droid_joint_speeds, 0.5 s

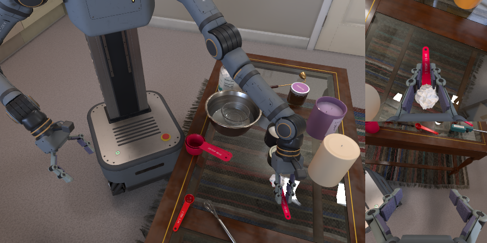R joints -28 48 124 54 -52 146, 400 -235 552, 45 41 -79, 77 -63 12, 106. L joints 49 12 23 25 -51 -38, 692 303 475, 42 -14 -90, -31 -95 0, 18. Torso joints 443. Camera 964 -143 1249, -64 27 -72, 39 92 0

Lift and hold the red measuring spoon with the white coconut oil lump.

[0.00, 0.07, 0.03, 0.02, 0.01, 0.06, 0.00, -0.05, 0.01, 0.14, -0.01, -0.08, 0.04, 0.91, 0.069]
